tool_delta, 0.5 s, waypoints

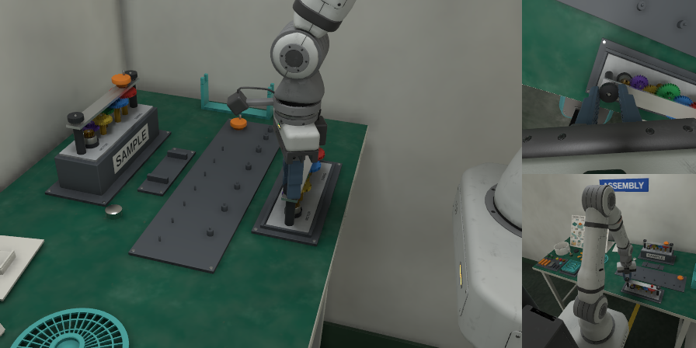R 63 486 727, 1 100 0, -15 0 99, 25. Base. Camera 568, 2 54 84, 100 -3 0

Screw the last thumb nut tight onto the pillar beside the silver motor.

R500500499500501524515 B500500500
